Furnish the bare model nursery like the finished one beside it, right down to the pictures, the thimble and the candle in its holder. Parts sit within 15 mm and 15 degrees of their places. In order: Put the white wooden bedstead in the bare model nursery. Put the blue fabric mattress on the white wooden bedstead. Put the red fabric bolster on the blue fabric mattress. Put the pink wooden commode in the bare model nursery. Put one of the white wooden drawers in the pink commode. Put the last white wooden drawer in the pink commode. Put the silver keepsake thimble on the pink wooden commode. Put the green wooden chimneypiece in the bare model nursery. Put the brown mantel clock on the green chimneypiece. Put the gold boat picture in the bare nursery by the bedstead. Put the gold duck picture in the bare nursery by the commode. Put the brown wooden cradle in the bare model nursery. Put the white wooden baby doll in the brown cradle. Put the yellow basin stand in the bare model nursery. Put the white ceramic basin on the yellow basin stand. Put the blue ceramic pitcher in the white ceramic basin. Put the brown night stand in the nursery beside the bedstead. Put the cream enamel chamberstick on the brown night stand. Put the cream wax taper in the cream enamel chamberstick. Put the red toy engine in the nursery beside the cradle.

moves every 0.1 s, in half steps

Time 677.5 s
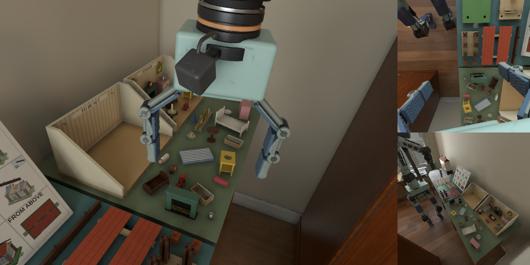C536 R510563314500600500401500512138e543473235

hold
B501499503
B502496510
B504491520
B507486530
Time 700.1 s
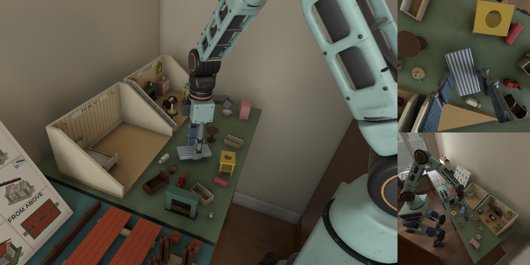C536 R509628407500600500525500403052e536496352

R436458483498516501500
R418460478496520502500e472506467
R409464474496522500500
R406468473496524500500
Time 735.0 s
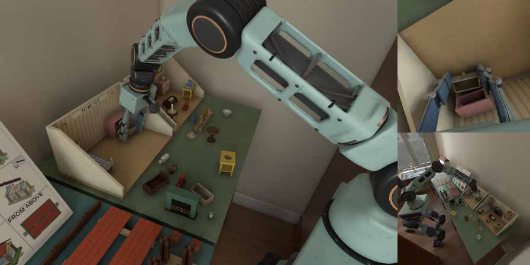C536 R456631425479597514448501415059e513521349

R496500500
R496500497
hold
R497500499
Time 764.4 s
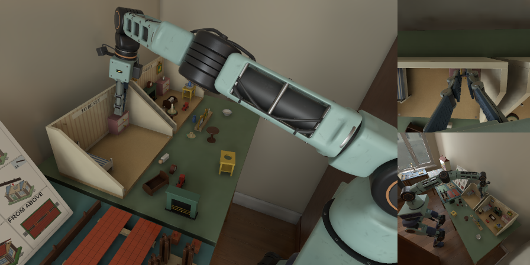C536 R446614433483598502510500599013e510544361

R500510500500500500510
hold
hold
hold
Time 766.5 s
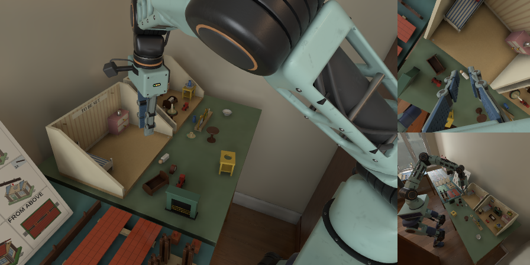C536 R476601389494599510443488581026e513510306

R545502433505466488540e536472437
R547502432504464489540e539472440
R546502430504464489540
R547506428504466487540
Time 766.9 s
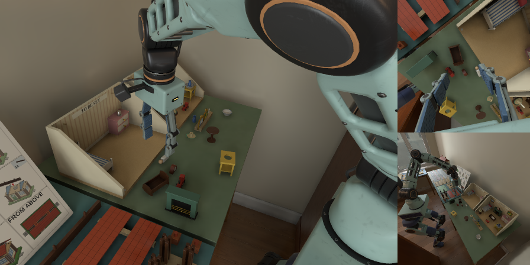C536 R485601376498599513424490565070e523503292

R549510424503466487532
R553514422503468487500
R555518421503468487500e554484442
R546524430502474490500e543492452
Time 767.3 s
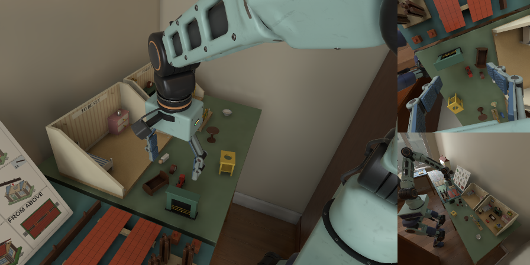C536 R498605357503599516409496541102e535498279

R536528446500480491500e530496467
R523526471499488494500e513502485
R513522485
R504514496499498498500
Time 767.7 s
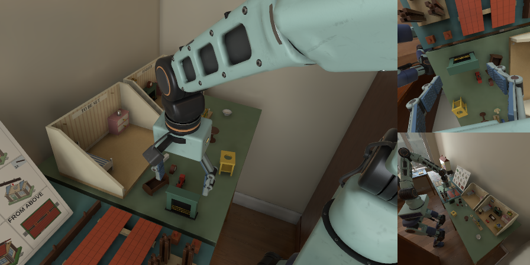C536 R502610351505598517406499533102e539498274

hold
hold
hold
R500506500
R499516503
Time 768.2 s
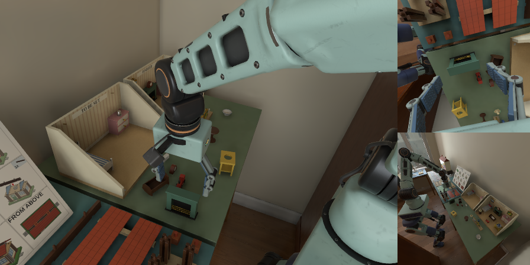C536 R502611351505598517406500533102e539498275

R500528504
R500538504
R502538504498500501500
R501532502
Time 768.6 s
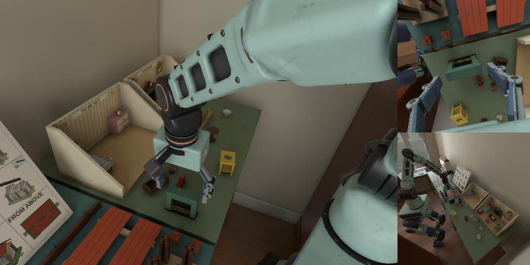C536 R502618352505599516406500533102e534500277

R501522502
R501514502
R500506500
R500502500
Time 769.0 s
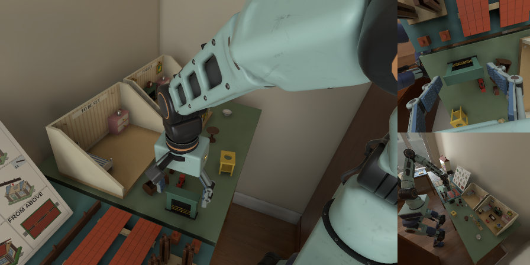C536 R503622352505599516406500533102e532501278

hold
R500500500500500500477
hold
hold
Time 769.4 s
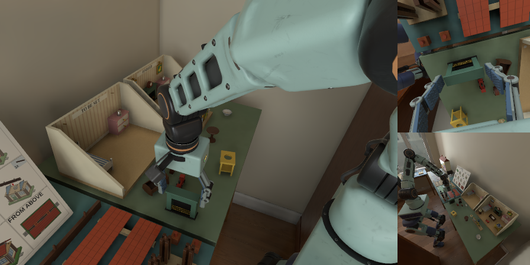C536 R503622352505599516406500533089e532501278

hold
hold
hold
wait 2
R498488501
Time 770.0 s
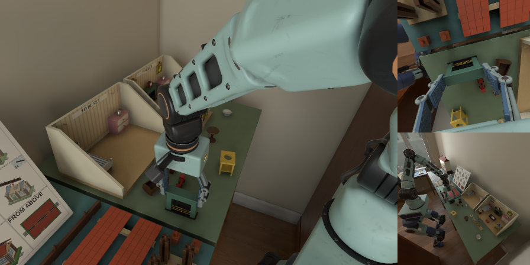C536 R503622352505599516406500533083e532501278

R494474505500496500500
R478464518500488500500
R461462533497478499500
R439464553497466499500e475496548
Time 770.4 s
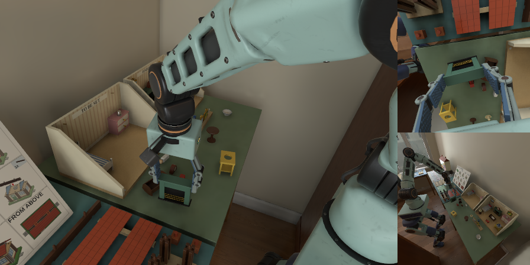C536 R496614358504599515402500521083e533498281

R423466565496454500500e464500563
R416472569496446500500
R415474571496442502500
R414478574497438504500
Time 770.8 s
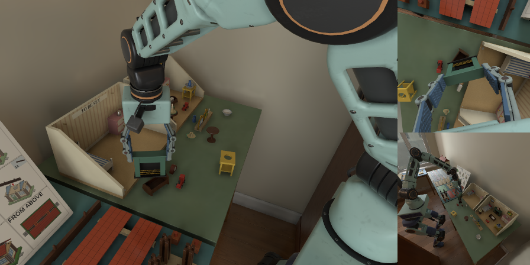C536 R480608371499599513401501485083e525499297

R412482575499436503500
R410486576499436503500e464526580
R411490573500436504500e466534580
R411496573501438506500
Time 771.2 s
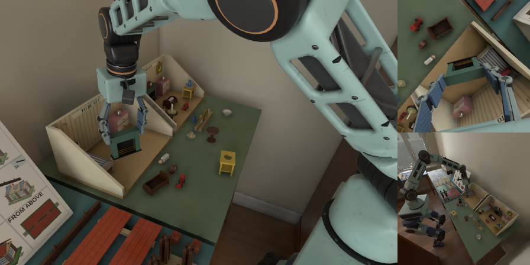C536 R459605389492599510423500436083e517505316

R411500573503440505500
R413506572503444505500
R416512569503450505500
R432522556503462505500
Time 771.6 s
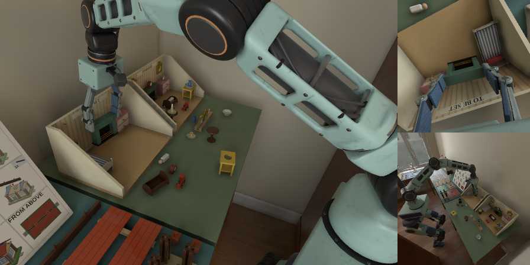C536 R440606405487599507454500411083e510518336

R447528542503474505500
R467528523503484505500
R485524510
R496512500501498502500
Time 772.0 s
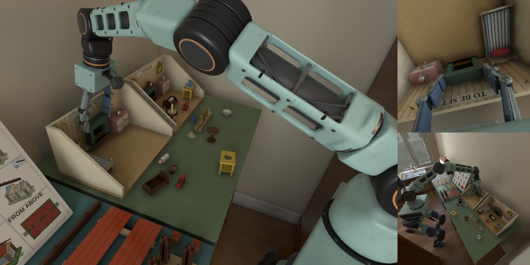C536 R435611410484598507464500407083e508527345

R499504498
hold
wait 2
R500504500
R500510500
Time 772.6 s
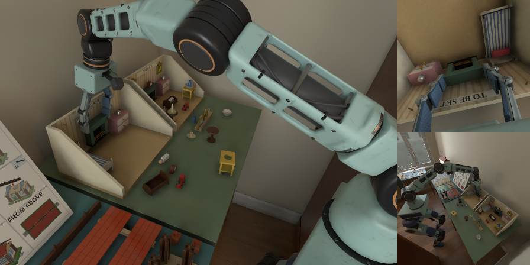C536 R435612409484598507464500407083e508527345

R500518500
R500522500
R500522500e492512497
R500520500
